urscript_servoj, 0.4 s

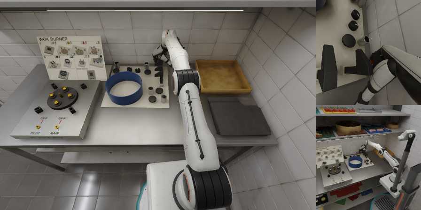R joints 0 68 30 -7 59 -70, 924 17 37, 10 -35 -93, 72 67 -17, 125, tips 19 -41 163, 22 148 176, 8 61 106, -14 57 94, -30 56 85. Torso joints 512. Base. Camera 17 150 711, 60 -6 -80, -10 -100 0
servoj([-0.0046, 1.1935, 0.5315, -0.1155, 1.0230, -1.2182])
rq_move(22)
set_thumb([0.019, -0.041, 0.163])
set_index([0.022, 0.148, 0.176])
set_middle([0.008, 0.061, 0.106])
set_ring([-0.014, 0.057, 0.094])
set_little([-0.030, 0.056, 0.085])
set_torso([0.512])
set_base([0.000, 0.000, 0.0000])

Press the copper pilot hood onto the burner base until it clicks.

servoj([-0.0023, 1.2433, 0.4326, -0.1739, 1.1110, -1.0551])
set_thumb([0.019, -0.040, 0.164])
set_index([0.021, 0.149, 0.176])
set_ring([-0.014, 0.057, 0.093])
set_base([0.000, 0.000, -0.0002])
